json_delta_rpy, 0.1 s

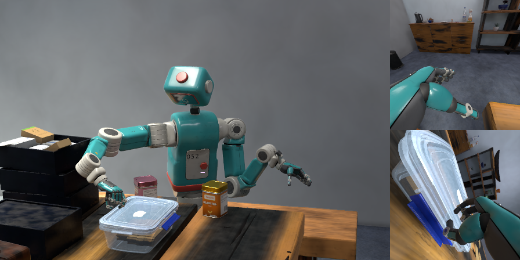R 444 -360 89, 32 -2 -95, 53 83 16, 6, tips 11 21 73, 11 44 72, 4 29 43, -7 28 38, -15 27 34. L 355 293 77, 77 -3 -63, -2 -100 1, 63, tips 10 8 81, 14 -69 82, 3 -70 83, -8 -70 80, -19 -69 68. Camera 2145 -579 706, -94 26 -22, 27 96 -2

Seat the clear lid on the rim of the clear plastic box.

{"right": {"position": {"x": 0.2, "y": -0.1, "z": -1.4}, "grip": 0.00}}
